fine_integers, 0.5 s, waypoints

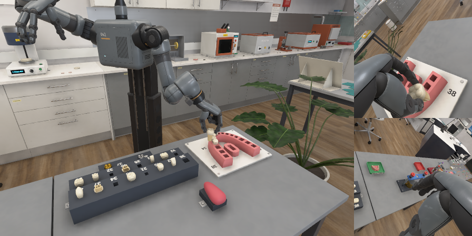R 535 67 513, 0 0 -100, 100 0 0, 96, tips 17 -13 122, 29 106 123, 6 107 125, -18 107 121. L 289 591 160, 0 -1 -100, 44 -90 0, 13, tips 17 -27 123, 25 -68 124, 6 -44 67, -13 -42 59. Base. Camera 1012 770 571, -82 -37 -44, -42 91 1
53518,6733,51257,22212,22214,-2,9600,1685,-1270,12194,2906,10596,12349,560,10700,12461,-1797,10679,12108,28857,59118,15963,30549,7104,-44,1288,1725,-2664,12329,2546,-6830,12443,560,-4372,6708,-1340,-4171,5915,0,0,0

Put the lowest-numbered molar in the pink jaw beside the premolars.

53528,6718,51246,22213,22211,-2,9600,1682,-1267,12195,2905,10594,12350,560,10697,12462,-1797,10676,12109,23873,61753,15041,28017,14243,40,0,1828,-3083,12247,2538,-6439,12342,560,-4372,6721,-1351,-4257,5844,11,1,-2
